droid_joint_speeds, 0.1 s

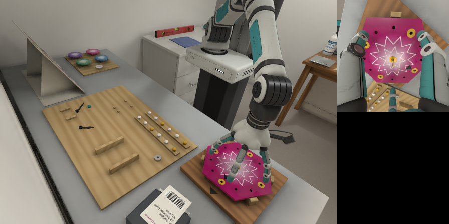R joints -49 47 74 0 59 69, 494 490 892, 0 -1 -100, 94 -35 0, 158, tips 0 -90 146, 86 -28 146, 53 73 147, -53 72 146, -86 -28 147. Torso joints 642. Base. Camera 975 635 1378, -56 -57 -60, -75 65 8

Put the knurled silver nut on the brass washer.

[0.00, -0.03, -0.01, 0.00, 0.03, 0.00, 0.06, 0.000, 0.039, 0.000, -0.040, 0.010, 0.000, -0.020, -0.029, 0.000, 0.027, -0.036, -0.001, 0.030, 0.010, 0.000, 0.000, 0.000, 0.000, 0.00]
